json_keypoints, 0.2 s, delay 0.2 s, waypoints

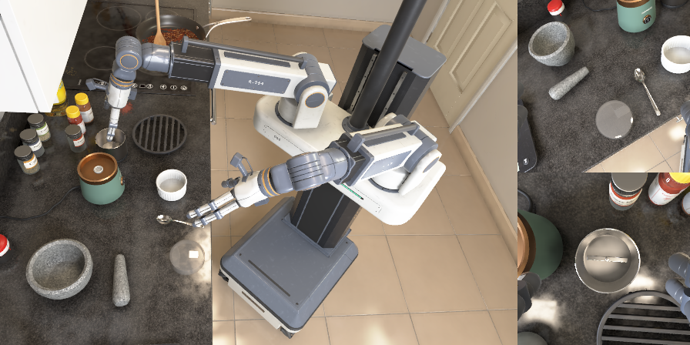R 502 -527 153, 25 -20 -95, -62 -78 0, 107, tips 0 -63 145, 12 62 147, -12 62 147. L 550 -75 272, 37 -62 -69, -93 -24 -29, 126, tips 0 75 145, 12 -74 147, -12 -74 147. Camera 935 250 1033, -54 -31 -78, -64 76 14
{"right": {"points": [472.6, -503.3, 266.8, 542.2, -477.0, 153.1, 462.6, -576.6, 152.8], "thumb": [0.0, -62.9, 145.5], "index": [11.5, 61.7, 147.0], "middle": [-11.5, 61.7, 147.0]}, "left": {"points": [504.6, -0.2, 354.7, 481.8, -92.2, 251.0, 617.3, -57.6, 293.5], "thumb": [0.0, 75.2, 145.4], "index": [11.5, -74.1, 146.5], "middle": [-11.5, -74.1, 146.5]}}

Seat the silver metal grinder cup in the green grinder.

{"right": {"points": [472.7, -504.8, 255.4, 542.4, -478.4, 141.7, 462.6, -578.3, 141.5], "thumb": [0.0, -63.1, 145.4], "index": [11.5, 62.1, 146.9], "middle": [-11.5, 62.1, 146.9]}, "left": {"points": [504.2, -0.3, 354.8, 481.5, -92.4, 251.2, 616.9, -57.8, 293.7]}}
